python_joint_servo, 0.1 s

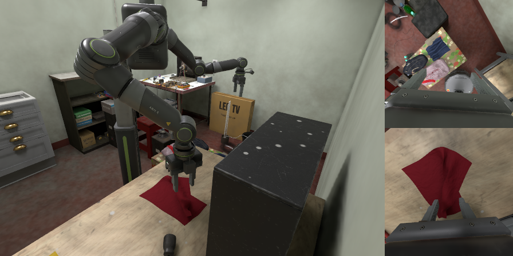R joints -40 69 95 69 -53 62, 180 -596 68, 0 0 -100, 92 39 -1, 50. L joints 45 9 58 11 -102 6, 641 234 145, 0 0 -100, 0 -100 0, 110. Torso joints 925. Camera 132 -1117 534, 12 89 -44, 99 -12 3
right.servo_j([-0.704, 1.209, 1.662, 1.207, -0.923, 1.077])
right.gripper.move(0.050)
left.servo_j([0.778, 0.160, 1.017, 0.189, -1.777, 0.104])
left.gripper.move(0.110)
torso.move(0.925)

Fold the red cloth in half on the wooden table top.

right.servo_j([-0.704, 1.177, 1.743, 1.124, -0.960, 1.320])
